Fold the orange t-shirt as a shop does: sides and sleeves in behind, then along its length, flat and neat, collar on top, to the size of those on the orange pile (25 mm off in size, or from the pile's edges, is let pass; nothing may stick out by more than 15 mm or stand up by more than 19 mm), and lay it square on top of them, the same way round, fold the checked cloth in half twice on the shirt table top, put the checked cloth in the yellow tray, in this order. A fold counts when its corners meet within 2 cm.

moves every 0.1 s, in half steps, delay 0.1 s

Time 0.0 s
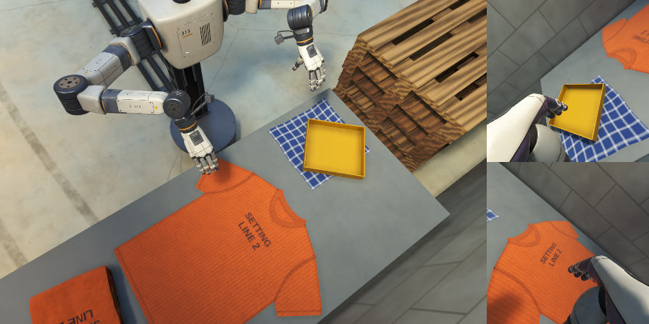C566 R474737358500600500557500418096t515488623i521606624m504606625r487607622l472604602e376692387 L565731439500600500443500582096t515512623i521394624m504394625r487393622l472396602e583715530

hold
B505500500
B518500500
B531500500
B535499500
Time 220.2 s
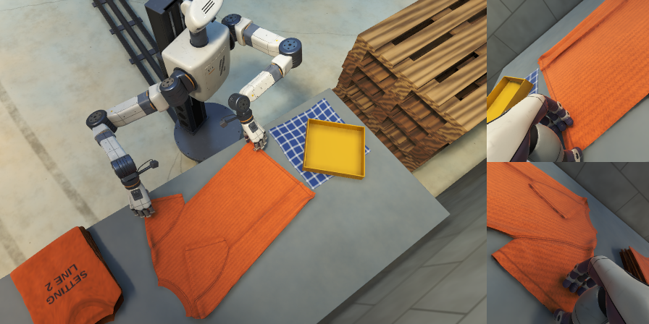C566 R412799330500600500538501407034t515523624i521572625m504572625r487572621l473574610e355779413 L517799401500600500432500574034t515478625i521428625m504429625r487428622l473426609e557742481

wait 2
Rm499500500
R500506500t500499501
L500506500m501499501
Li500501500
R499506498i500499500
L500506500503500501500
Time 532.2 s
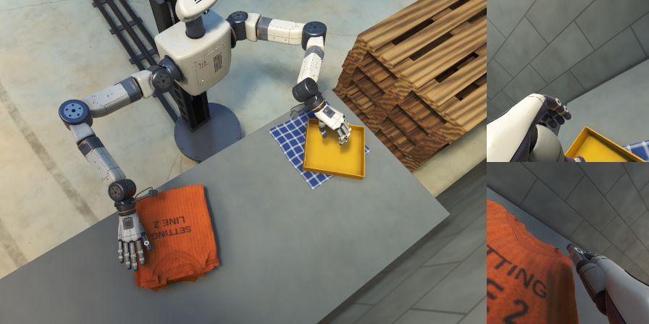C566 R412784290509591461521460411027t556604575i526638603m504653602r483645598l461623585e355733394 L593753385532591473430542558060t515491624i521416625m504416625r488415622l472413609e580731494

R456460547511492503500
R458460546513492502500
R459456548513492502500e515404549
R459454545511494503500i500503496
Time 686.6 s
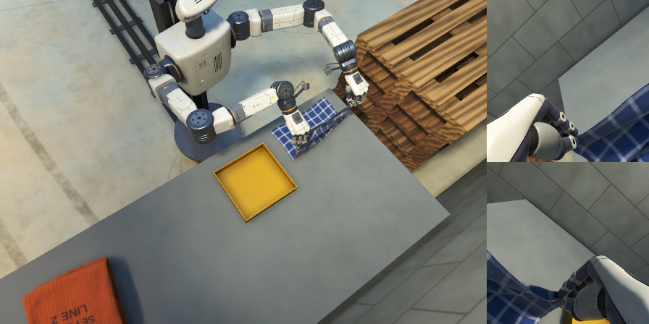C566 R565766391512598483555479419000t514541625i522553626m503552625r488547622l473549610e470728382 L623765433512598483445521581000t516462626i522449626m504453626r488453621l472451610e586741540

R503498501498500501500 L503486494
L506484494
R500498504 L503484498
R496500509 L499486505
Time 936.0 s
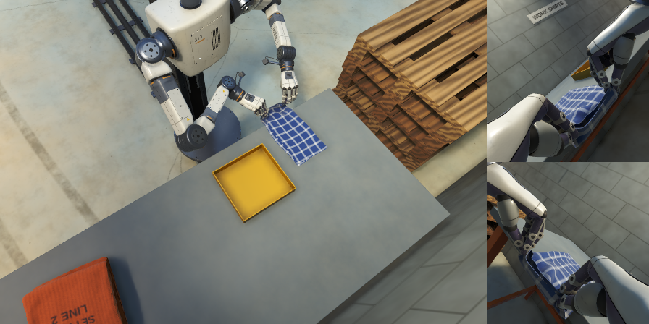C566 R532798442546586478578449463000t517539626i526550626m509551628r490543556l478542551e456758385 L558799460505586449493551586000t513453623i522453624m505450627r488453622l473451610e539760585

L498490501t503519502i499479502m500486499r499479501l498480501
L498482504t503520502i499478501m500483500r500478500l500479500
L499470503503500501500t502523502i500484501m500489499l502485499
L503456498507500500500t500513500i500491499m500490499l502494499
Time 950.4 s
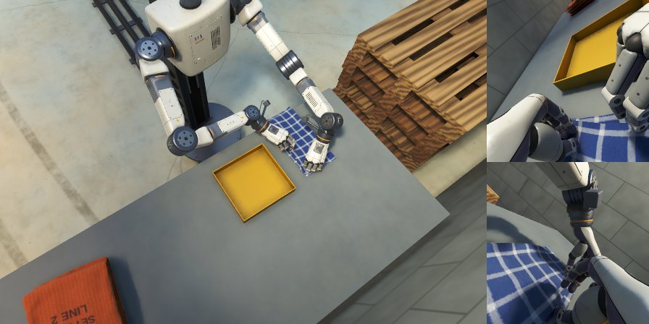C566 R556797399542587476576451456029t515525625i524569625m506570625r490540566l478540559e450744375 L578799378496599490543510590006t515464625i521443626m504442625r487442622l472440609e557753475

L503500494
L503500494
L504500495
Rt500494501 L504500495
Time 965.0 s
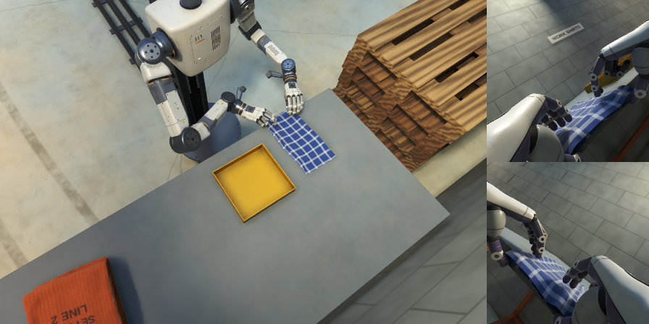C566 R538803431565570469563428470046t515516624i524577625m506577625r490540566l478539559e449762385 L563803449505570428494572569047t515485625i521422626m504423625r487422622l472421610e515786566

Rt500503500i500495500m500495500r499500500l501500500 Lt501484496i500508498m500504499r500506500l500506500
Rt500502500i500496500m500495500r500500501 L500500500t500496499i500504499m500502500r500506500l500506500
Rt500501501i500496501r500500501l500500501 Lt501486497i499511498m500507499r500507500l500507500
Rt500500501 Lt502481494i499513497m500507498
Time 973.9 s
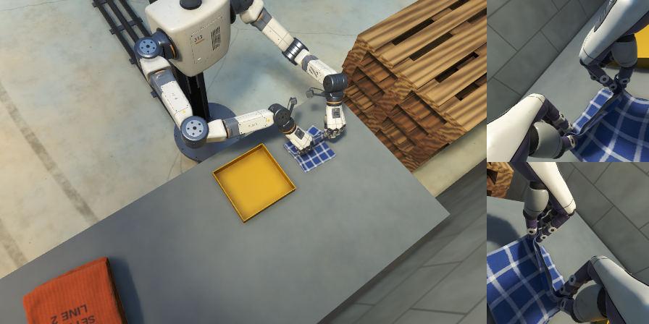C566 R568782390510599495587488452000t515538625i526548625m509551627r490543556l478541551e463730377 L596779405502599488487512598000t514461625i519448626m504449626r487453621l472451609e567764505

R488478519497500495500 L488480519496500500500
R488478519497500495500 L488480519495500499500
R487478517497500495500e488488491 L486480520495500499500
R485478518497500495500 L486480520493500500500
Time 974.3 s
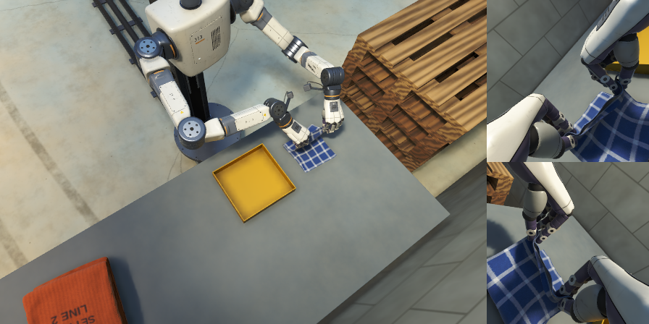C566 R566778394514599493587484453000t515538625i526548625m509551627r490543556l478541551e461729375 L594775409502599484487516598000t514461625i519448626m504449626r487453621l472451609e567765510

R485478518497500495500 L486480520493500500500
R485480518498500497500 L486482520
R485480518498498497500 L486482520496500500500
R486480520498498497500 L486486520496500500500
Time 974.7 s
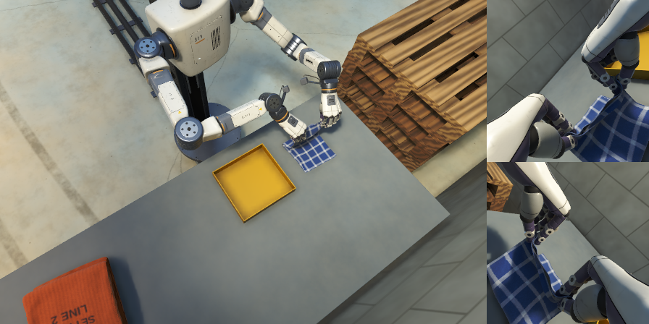C566 R563773397517598491586480453000t515538625i526548625m509551627r490543556l478541551e459728374 L591771412503598480487520597000t514461625i519448626m504449626r487453621l472451609e567767515

R486484520498500497500 L486488520495500499500
R487490517498500497500 L490490515495500499500
R492506507499500498500 L498500501498500501500
R501520497 L508506486
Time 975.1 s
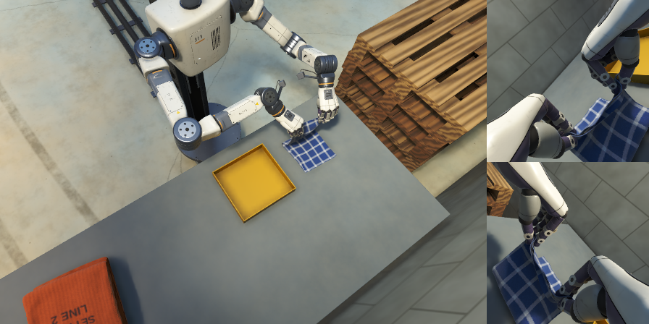C566 R560770401520597489586477454000t515538625i526548625m509551627r490543556l478541551e458727373 L588768416504597476487524596000t514461625i519448626m504449626r487453621l472451609e566768519

R509526488502500503500 L514512476503500501500
R512522486502500503500 L515514475504500500500
R513520483503500505500e506498503 L515516477505500501500
R512520486503500505500e506498503 L515514477505500501500
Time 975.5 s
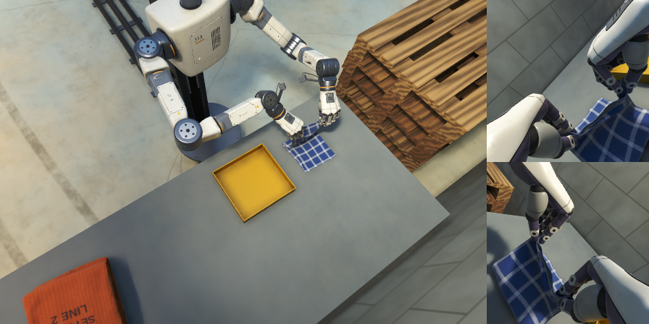C566 R562774400519598490586478454000t515538625i526548625m509551627r490543556l478541551e458729374 L590770412503597478487522597000t514461625i519448626m504449626r487453621l472451609e566767515

R513518483502500503500e506498503 L515514477504500500500
R511520484502500503500e508504505 L514514476504500500500
R511520484503500505500 L513516478504500500500
R512520486503500505500 L513518478507500500500
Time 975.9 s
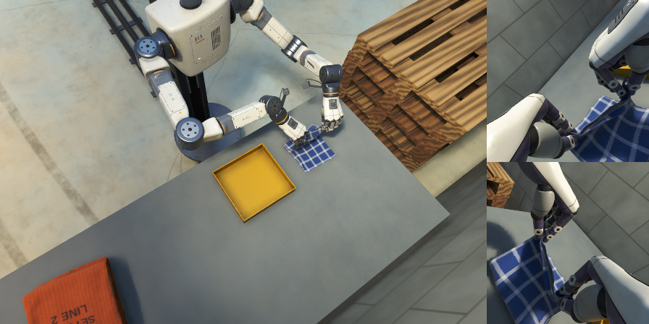C566 R564778396516598492586482453000t515538625i526548625m509551627r490543556l478541551e460729374 L593773408502598481487519597000t514461625i519448626m504449626r487453621l472451609e567766510

R511520484503500505500 L514518480507500500500
R511520484503500505500 L514520480507500500500
R512520481502500508500 L514520480506500499500
R511518484 L514520480506500499500
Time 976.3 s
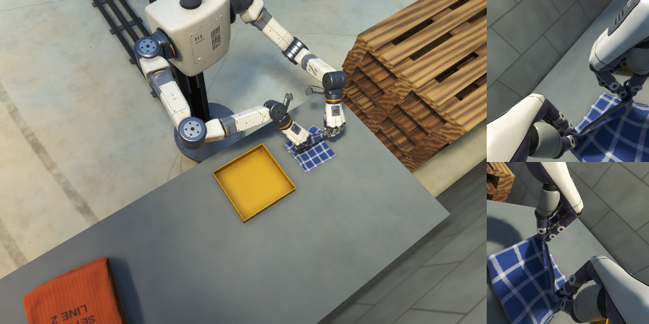C566 R566782393512599494587486453000t515538625i526548625m509551627r490543556l478541551e462730376 L596777404501599486487514598000t514461625i519448626m504449626r487453621l472451609e567764505

R511516487503500505500 L513516483504500500500
R507516489503500505500 L510514485505500501500
R506512490 L507510491
R505508492 L506506494
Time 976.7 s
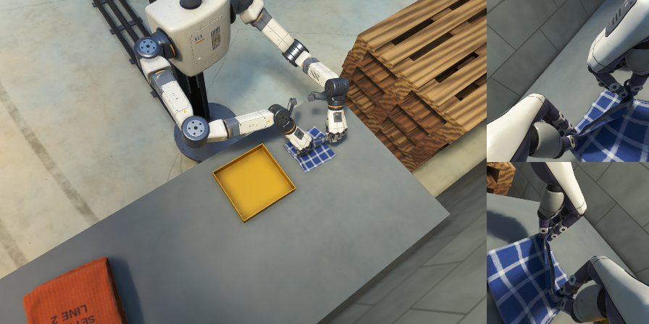C566 R569786390508600496587491452000t515538625i526548625m509551627r490543556l478541551e464731377 L598781400501600490487510599000t514461625i519448626m504449626r487453621l472451609e567762500

L503504498
R500500500501500502500
hold
R499500498
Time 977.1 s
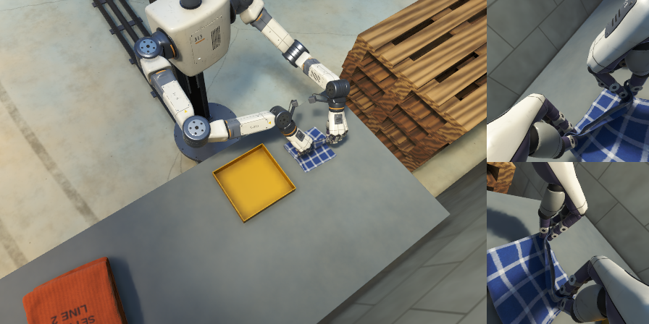C566 R569787390507600496588492452000t515538625i526548625m509551627r490543556l478541551e465731378 L599782400501600491487509599000t514461625i519448626m504449626r487453621l472451609e567761499

hold
R498498501 L500498500
R496494505499500498500 L498494504
R492490507498498497500 L494490510497500499500
R490486511498498497500 L490486515
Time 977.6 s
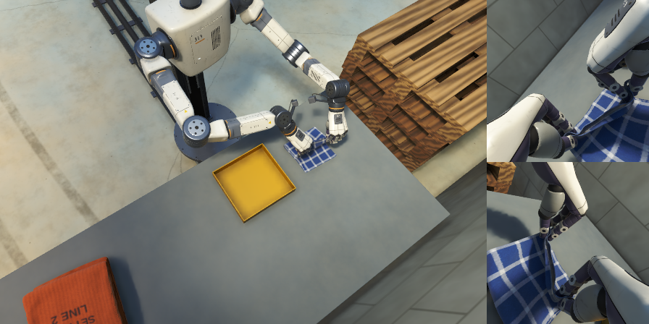C566 R569786390507600496588492452000t515538625i526548625m509551627r490543556l478541551e465731378 L598781400501600491487509599000t514461625i519448626m504449626r487453621l472451609e567761500

R488480514497500495500 L488482519496500500500
R485474518494500494500 L487478522495500499500
R483472519494500494500e487486489 L485478525495500499500
R483472519497500495500 L483476526495500499500
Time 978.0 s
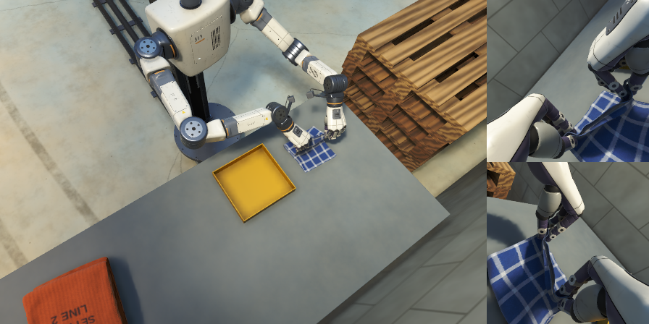C566 R567782393511599494587487453000t515538625i526548625m509551627r490543556l478541551e462731376 L596778403501599488487513598000t514461625i519448626m504449626r487453621l472451609e567763504

R483472519497500495500 L483476526493500500500
R483472519497500495500 L482476525493500500500
R482472520496500493500 L483478526493500500500
R483474522497500495500 L482478525495500499500
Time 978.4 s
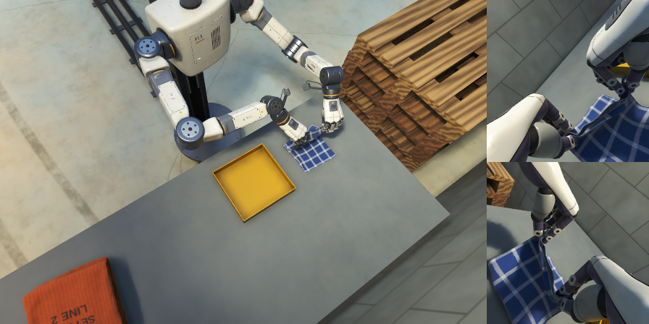C566 R564776396515598491587482453000t515538625i526548625m509551627r490543556l478541551e460728374 L592773408502598483487517598000t514461625i519448626m504449626r487453621l472451609e567765510

R483474522497500495500 L483480526495500499500
R480474521497498495500 L481482527493500500500
R480476521496500493500 L480484528493502500500
R478478522496500493500e491490493 L478486529493502500500
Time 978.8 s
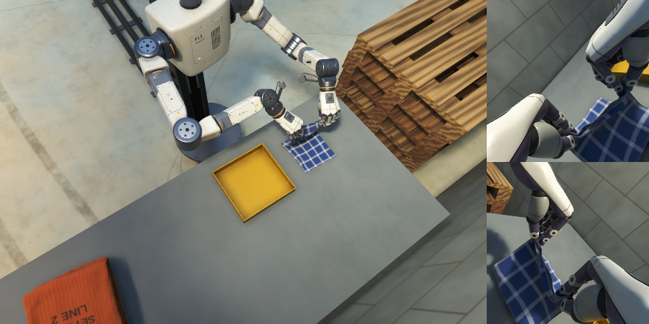C566 R560771401520597489586477454000t515538625i526548625m509551627r490543556l478541551e458728373 L589769413503598478487522597000t514461625i519448626m504449626r487453621l472451609e566767516

R478482525496500493500 L477488528493500500500
R478486525496500493500 L476492530491500501500
R478490525496500493500 L475494529493500500500
R475496524497500495500 L473500530493500500500e481520535
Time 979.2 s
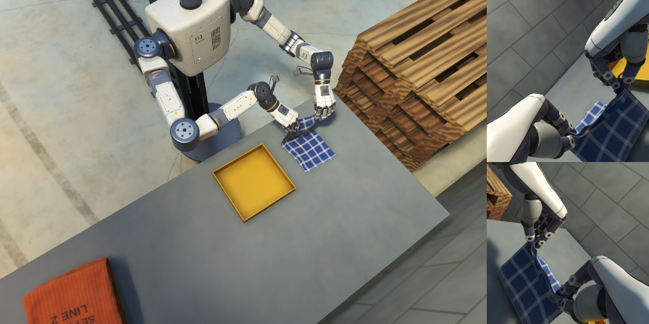C566 R556767405525596486584471455000t515538625i526548625m509551627r490543556l478541551e456727372 L584766419504596473487528595000t514461625i519448626m504449626r487453621l472451609e565770523

R475502524497500495500 L476502526493500500500
R478504522497500495500 L478506522495500499500
R482504517 L484504516497500499500
R488502512499500498500 L487504513497500499500
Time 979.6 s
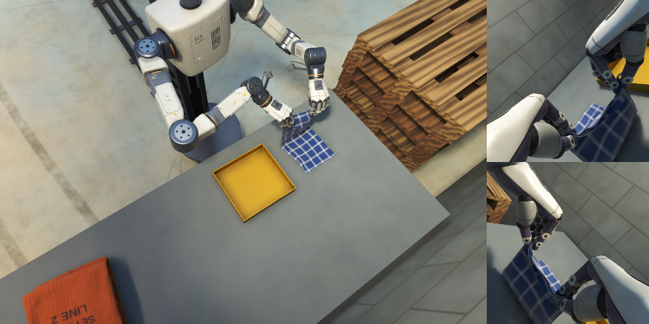C566 R551767410529594484583467455000t515538625i526548625m509551627r490543556l478541551e455729372 L579767424505595468487532594000t514461625i519448626m504449626r487453621l472451609e561773530

R492502507 L493502509
hold
L500500500
hold
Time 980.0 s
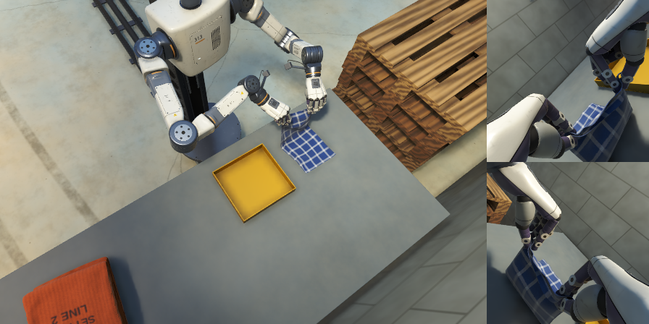C566 R549767412530594483583466455000t515538625i526548625m509551627r490543556l478541551e454730372 L577767426505594467487534593000t514461625i519448626m504449626r487453621l472451609e560774532

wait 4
R501500497 L501500497
R503502494 L502500492501500502500
R506504487501500502500 L505502485
R509506483502500503500 L509502481503500501500
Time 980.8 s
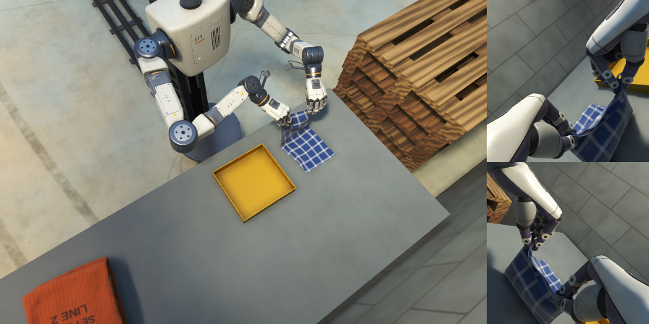C566 R550767411530594483583466455000t515538625i526548625m509551627r490543556l478541551e454730372 L578767425504594467487533593000t514461625i519448626m504449626r487453621l472451609e561774531

R511506479503498505500e495490496 L511502475505502501500
R514506476503498505500e495490496 L513504471507502500500
R514510473503500505500e499492498 L514504469505500501500
R515512475503500505500 L515506470505500501500
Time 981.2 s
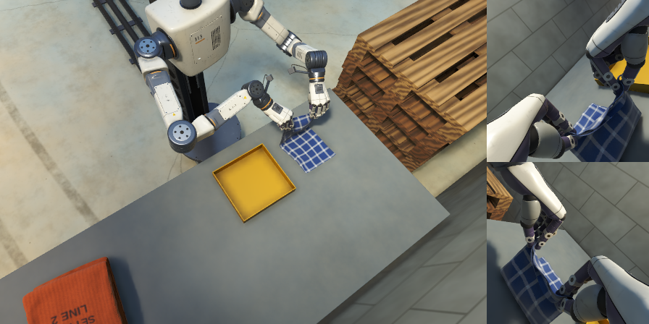C566 R552769407527595486584470455000t515538625i526548625m509551627r490543556l478541551e453728371 L580768420503596471488530595000t514461625i519448626m504449626r487453621l472451609e562772526

R515514477504500507500 L516508472507500500500
R517516478504500507500 L517510474507500500500
R516518479503500505500 L516510472507500500500
R516518479503500505500 L516512472
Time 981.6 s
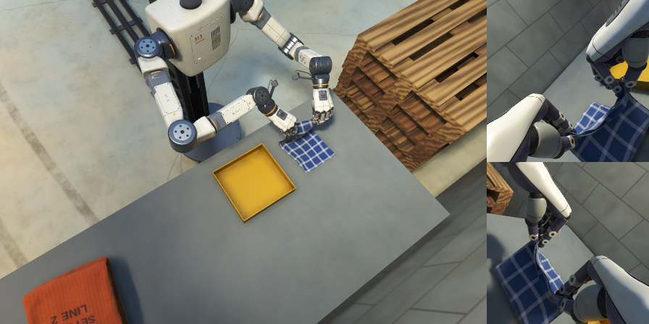C566 R555772402522597488585475454000t515538625i526548625m509551627r490543556l478541551e454728371 L583770414502597475488525596000t514461625i519448626m504449626r487453621l472451609e564770519

R515518477503500505500 L515514475506500499500
R516520479503500505500 L515518477507500500500
R515522482503500505500 L515520477507500500500
R515522482503500505500 L515522477505500501500
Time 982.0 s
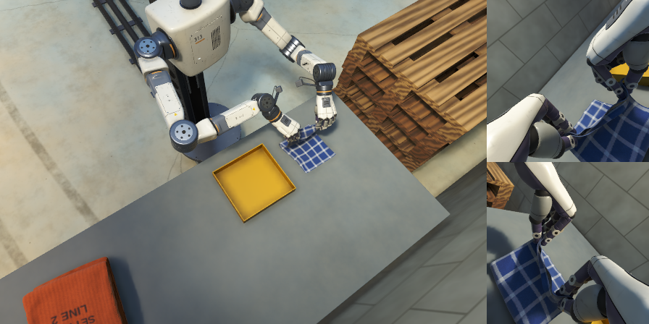C566 R558776398518598490586479454000t515538625i526548625m509551627r490543556l478541551e455729372 L586773409502598480488520597000t514461625i519448626m504449626r487453621l472451609e565768513

R514522480503500505500 L515520477504498500500
R514522480503500505500 L515520477504498500500
R513522483503500505500 L514520480507500500500
R515522482503500505500e513500506 L514522480507500500500
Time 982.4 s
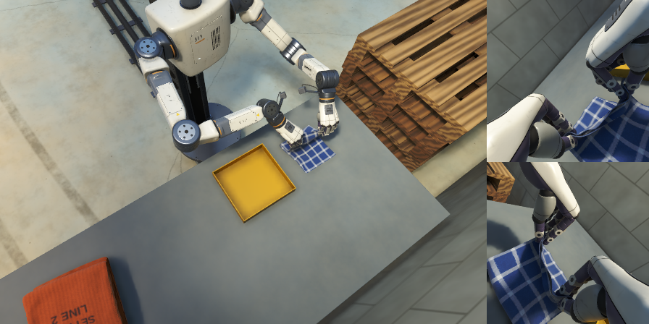C566 R561781394515599492587484453000t515538625i526548625m509551627r490543556l478541551e457730373 L589777405502599484487516598000t514461625i519448626m504449626r487453621l472451609e565767508

R515522482504500507500e512494505 L514522480507500500500
R515520482503500505500 L515524482505500501500
R511518484503500505500 L513520483504500500500
R511516487 L511516487504500500500
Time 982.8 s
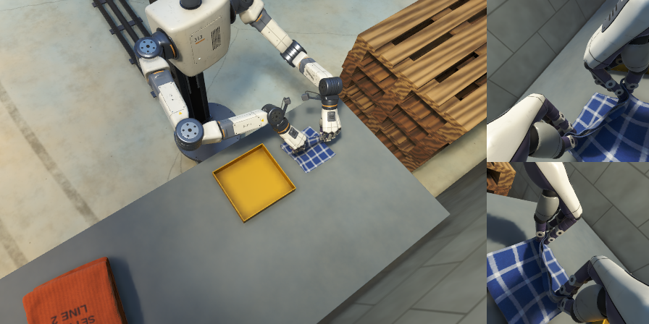C566 R564785390511599495588488453000t515538625i526548625m509551627r490543556l478541551e459730374 L592782401501599489487511599000t514461625i519448626m504449626r487453621l472451609e565765503

R508512490502500503500 L508512490
R506510494 L505510492503500501500
R502504496
hold
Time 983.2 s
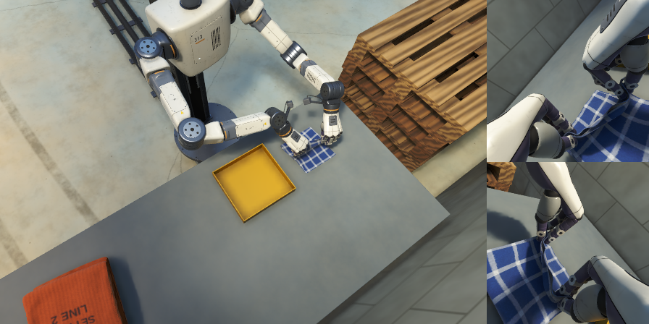C566 R565787389508600496588491453000t515538625i526548625m509551627r490543556l478541551e461731375 L594784399500600491487509599000t514461625i519448626m504449626r487453621l472451609e565764500

hold
R500500500
hold
L503500501
R502500499 L504500500
R503500498 L506500499
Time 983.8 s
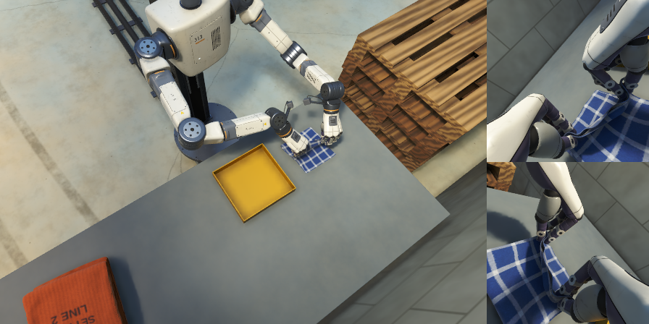C566 R565787389509600496588490453000t515538625i526548625m509551627r490543556l478541551e461731375 L594784399500600491487509599000t514461625i519448626m504449626r487453621l472451609e565764500

R504500500 L507500496
R506502499 L510500497
R509502499501500502500 L511500496502500499500
R509502499 L512500497
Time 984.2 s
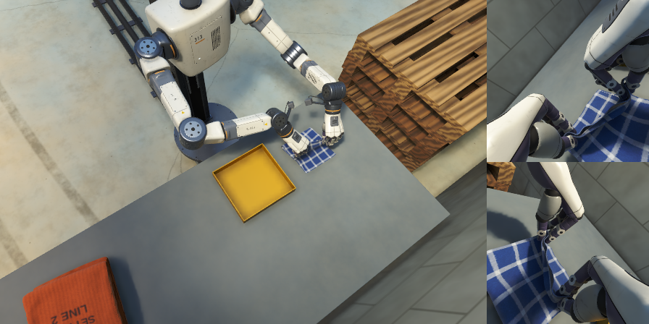C566 R566788388508600496588491453000t515538625i526548625m509551627r490543556l478541551e462731376 L595784399500600491487509599000t514461625i519448626m504449626r487453621l472451609e565764499

R506500499 L510498497
R503500498498500501500 L508500498
R503500498 L506498499
L504500500
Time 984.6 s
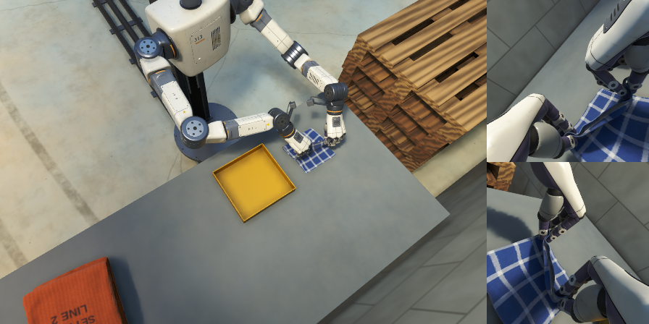C566 R568788388508600496588491453000t515538625i526548625m509551627r490543556l478541551e463731377 L597784398501600492487508599000t514461625i519448626m504449626r487453621l472451609e566762498

hold
hold
hold
R498498501 L499496503499500498500
R496494505499500498500 L497494506
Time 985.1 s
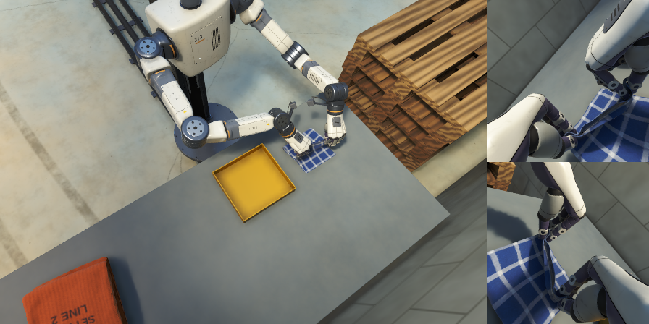C566 R568788388507600496588491453000t515538625i526548625m509551627r490543556l478541551e464731377 L597784398501600492487509599000t514461625i519448626m504449626r487453621l472451609e566762498

R492488507 L494490510497500499500
R491484508498500497500 L491486512497500499500
R488480512498500497500 L489482516495500499500
R488478514498500497500 L487480517495500499500
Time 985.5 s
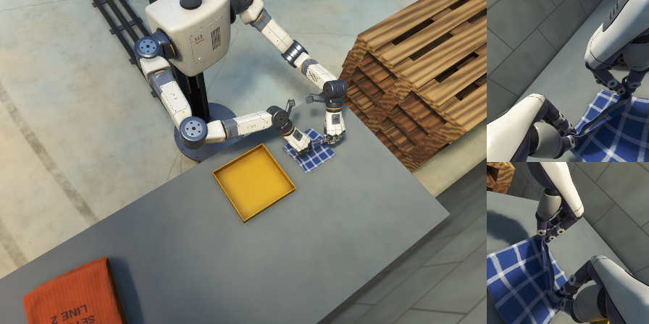C566 R567785389509599495587489453000t515538625i526548625m509551627r490543556l478541551e462730376 L596782400502599490487511599000t514461625i519448626m504449626r487453621l472451609e566763500

R486476515498500497500 L486478520495498499500
R485476514497500495500 L486476520495500499500
R485476514499500494500 L484480521496500500500
R486476515497500495500 L484480521496500500500
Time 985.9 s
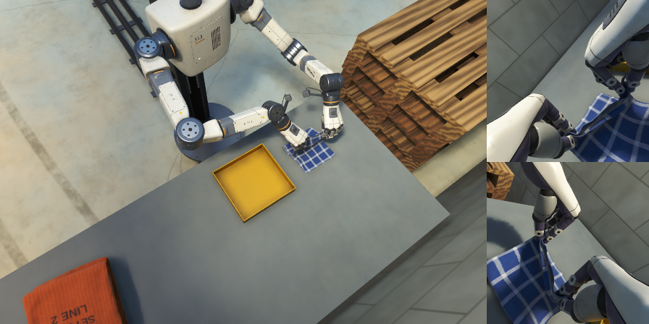C566 R564780392513599493587485453000t515538625i526548625m509551627r490543556l478541551e460729374 L593777404503599485487515598000t514461625i519448626m504449626r487453621l472451609e566765505

R486476515498500497500e494486494 L484480521495500499500
R484476516498500497500 L484480521493500500500
R484476516498500497500 L483482519
R484476516498500497500 L483482519496500500500
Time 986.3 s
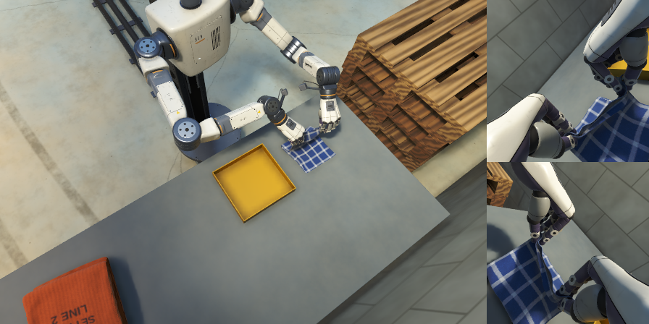C566 R561775395516598491586482453000t515538625i526548625m509551627r490543556l478541551e458727373 L590773408503598481487519597000t514461625i519448626m504449626r487453621l472451609e566767510

R486476515497500495500 L483482519495500499500
R484478516497500495500 L484482521495500499500
R483480519497500495500 L483486522496500500500
R483480519498500497500 L483486522494502501500
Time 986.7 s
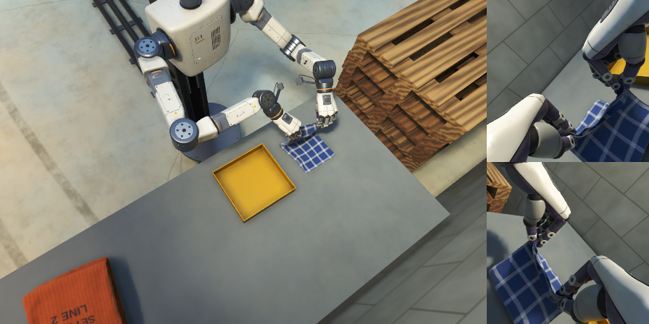C566 R558771399520597489586478453000t515538625i526548625m509551627r490543556l478541551e456726372 L586770412504597478487523596000t514461625i519448626m504449626r487453621l472451609e565768514

R483482519498500497500 L482488525494502501500
R483486519498500497500 L482490525495500499500
R485496518498500497500e492496495 L483494519
R488506514498500497500 L488500512497500499500
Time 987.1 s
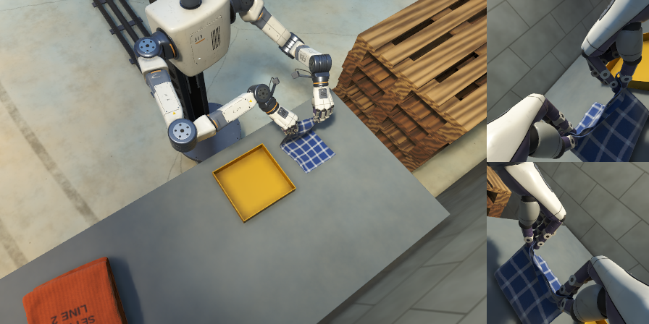C566 R555767403523597488585474454000t515538625i526548625m509551627r490543556l478541551e455726371 L583767416504596474487527596000t514461625i519448626m504449626r487453621l472451609e565770520

R497516502500500500500 L499506498
R506524490 L508512486503500501500
R513524483503500505500 L514514476505500501500
R514522480503500505500 L514514473505500501500
